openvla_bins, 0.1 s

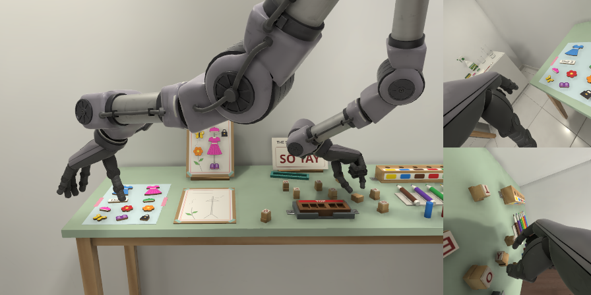R 398 114 1058, 32 92 -24, 93 -26 25, 19, tips 15 23 124, 23 70 126, 5 44 74, -11 40 66, -27 38 59. L -271 99 794, 2 95 30, 93 9 -36, 96, tips 15 12 123, 26 -105 124, 5 -106 125, -16 -106 122, -40 -102 103. Base. Camera 477, -2 -95 -30

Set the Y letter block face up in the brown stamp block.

129 132 128 128 128 128 49 128 128 128 128 128 128 128 128 128 128 128 128 128 128 128 128 128 128 128 128 128 255 128 128 128 128 128 128 128 128 128 128 128 128 128 128 128 128 128 128
